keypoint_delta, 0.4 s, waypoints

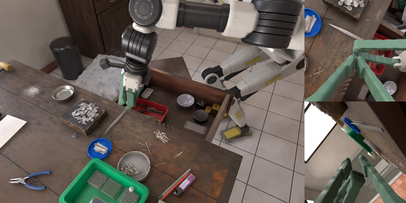R -123 545 522, -18 14 -97, 64 76 -1, 17. L -98 521 509, -21 97 12, 23 -7 97, 1. Camera 762, -4 72 69, 100 5 0

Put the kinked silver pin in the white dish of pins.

R500500500511513500489487500 L500500500499500496501500505
